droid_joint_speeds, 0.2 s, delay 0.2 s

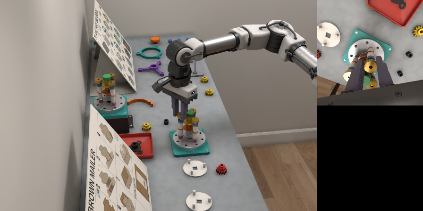R joints 75 101 -86 97 -78 92 -16, 707 -226 930, 0 0 -100, 63 -78 -1, 24. Torso joints 580. Base. Camera 900 930 1740, -9 -83 -55, -99 12 -3

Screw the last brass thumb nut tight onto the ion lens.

[0.00, 0.00, -0.01, 0.01, -0.02, -0.01, 0.01, 1.00, -0.001, 0.000, 0.000, 0.00]
